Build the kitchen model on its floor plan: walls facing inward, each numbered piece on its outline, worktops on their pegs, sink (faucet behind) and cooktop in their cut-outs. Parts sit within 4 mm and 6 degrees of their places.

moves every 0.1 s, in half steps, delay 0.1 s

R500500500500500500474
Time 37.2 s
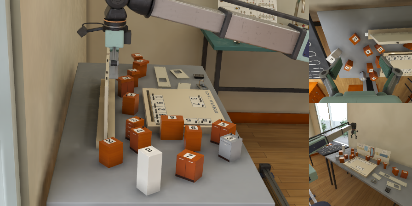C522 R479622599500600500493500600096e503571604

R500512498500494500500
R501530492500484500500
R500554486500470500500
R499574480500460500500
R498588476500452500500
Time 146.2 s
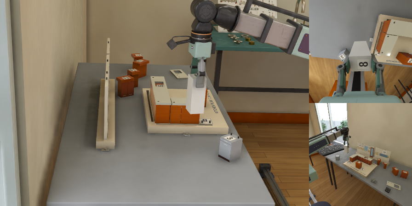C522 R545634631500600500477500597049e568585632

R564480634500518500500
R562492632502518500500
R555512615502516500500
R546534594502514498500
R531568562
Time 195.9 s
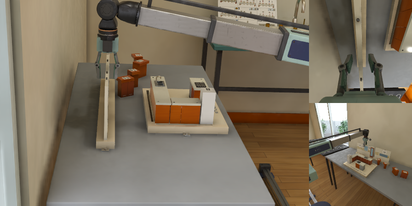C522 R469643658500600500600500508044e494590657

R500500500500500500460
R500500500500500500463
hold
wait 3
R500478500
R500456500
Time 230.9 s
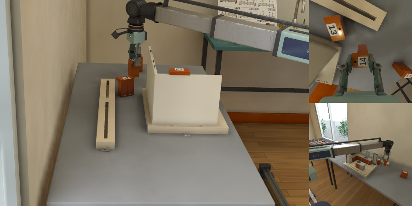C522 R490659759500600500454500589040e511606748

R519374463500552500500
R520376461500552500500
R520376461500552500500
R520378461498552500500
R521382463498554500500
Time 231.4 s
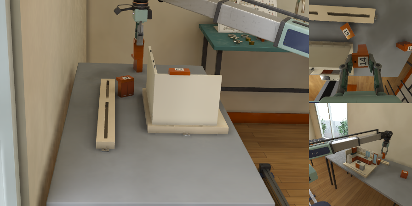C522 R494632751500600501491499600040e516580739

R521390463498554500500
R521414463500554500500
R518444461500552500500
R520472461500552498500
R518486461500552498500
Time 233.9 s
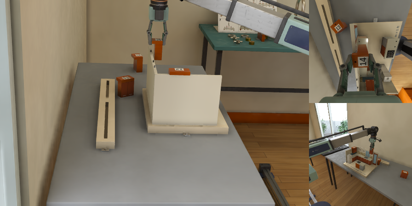C522 R511630719500600500600500508040e534579710

R500510500
hold
hold
hold
R492512499
R486522498
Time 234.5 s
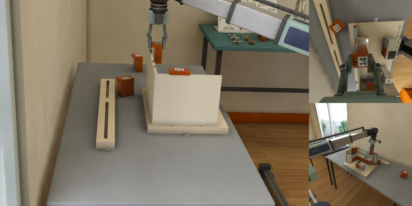C522 R511631719500600500600500508040e534580710

R486528498
R490524499
R496520501
R500518500
hold
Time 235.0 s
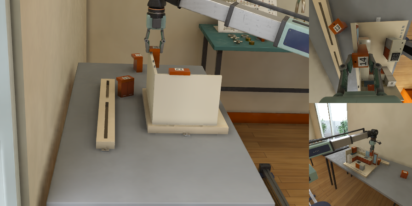C522 R509636718500600500600500508040e532583709

hold
R500502500
hold
hold
R500500500500500500510
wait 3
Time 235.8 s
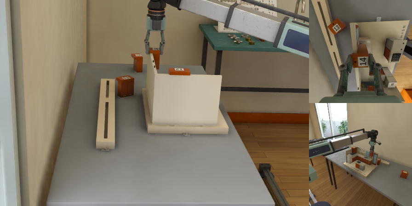C522 R509637718500600500600500508040e532585709

hold
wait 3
R500474500
R499450504
R496438517
R493446537502498500500
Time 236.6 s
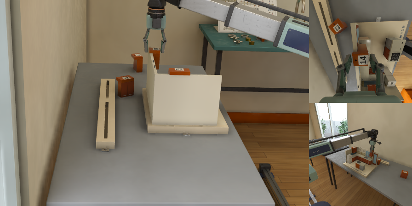C522 R509634719500600500600500508050e532582709

R488474570504496499500
R482498600508492501511
R478520623510492501500
R476534635510492501500
R474540639510492501500
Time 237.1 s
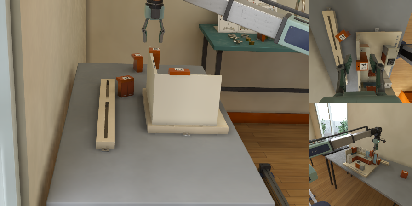C522 R506630735500600504599500511055e528579724

R474542641510490502500
R476542641510490502500
R476542641510490502500
R476542641512490502500
R474542641512492502500
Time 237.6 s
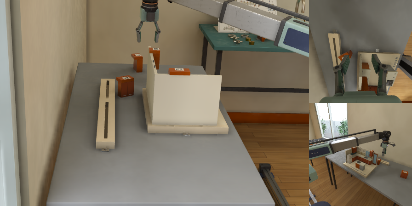C522 R501637760498600510599500517061e524585742

R474540641512492502500
R474542639510492502500
R474542641510490502500
R476542641510490502500
R476542641510490502500
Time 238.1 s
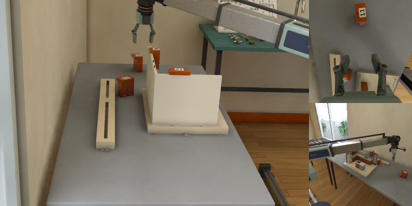C522 R496646790496598517597500523061e518594768

R476544637510492502500
R476546627510492502500
R480552610509494503500
R486556581507494503500
R491554550
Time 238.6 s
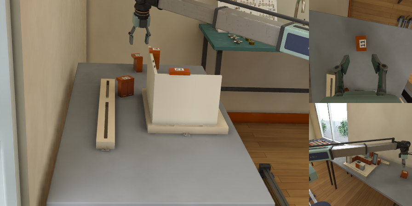C522 R492654813493597523596500528061e515601785

R497538523
hold
R500508502
hold
hold
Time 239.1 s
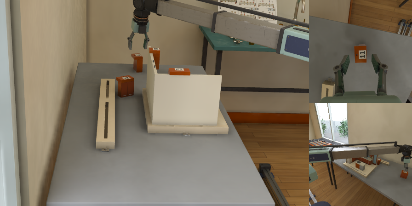C522 R490661819492597524595500530061e514607790

R498528502
R498554502
R498568502
R500562502
R500542500
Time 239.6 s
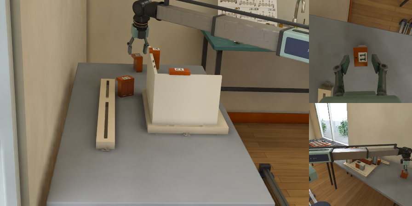C522 R490669820492597524595500530061e514613790

hold
hold
R500504500502500500460
R500502500502500500460
R500500500500500500460
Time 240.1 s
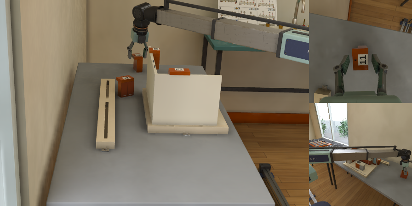C522 R490673820492597525595500530060e514618790

R500500500500500500460
R500500500500500500460
R500500500500500500490
R500500500500500500490
R500500500500500500490
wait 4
R501472496
R502444490
